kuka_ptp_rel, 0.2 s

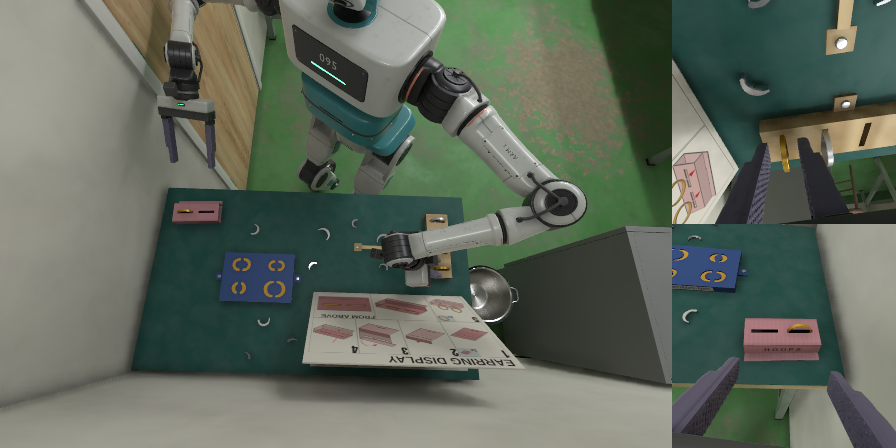R joints 23 72 -26 133 -120 59 23, 470 -230 116, 60 34 -72, 50 -87 0, 96. L joints 105 75 -125 118 -103 105 -10, 272 482 43, -35 47 -81, -80 -60 0, 31. Torso joints 341. Base. Camera 560 337 892, -24 -17 -96, -62 78 2

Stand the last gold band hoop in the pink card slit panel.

L: PTP_REL {A1 -0.48, A2 -0.11, A3 -0.18, A4 -0.32, A5 -0.34, A6 -0.59, A7 -0.02}
